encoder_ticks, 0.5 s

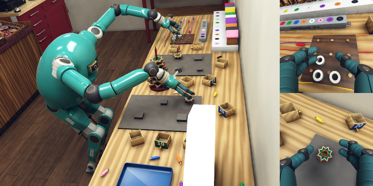R joints 95 61 -42 72 -114 59 -88, 787 -263 73, 70 20 -68, 41 -90 16, 55, tips 0 -37 145, 12 36 146, -12 36 147. L joints 84 106 -61 97 -112 41 -57, 638 544 74, 74 21 -64, 8 -97 -21, 39, tips 0 29 146, 12 -28 146, -12 -28 146. Torso joints 348. Base. Camera 920 -1399 866, -27 79 -56, 96 23 -14
3127,2745,1566,2871,755,2724,1043,55,0,-37,145,12,36,146,-12,36,147,3005,3257,1358,3150,770,2514,1395,39,0,29,146,12,-28,146,-12,-28,146,348,0,0,2048

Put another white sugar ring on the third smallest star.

3127,2745,1566,2871,755,2724,1044,56,0,-37,145,12,36,146,-12,36,147,2984,3249,1348,3090,810,2465,1334,40,0,29,146,12,-28,146,-12,-28,146,348,0,0,2048
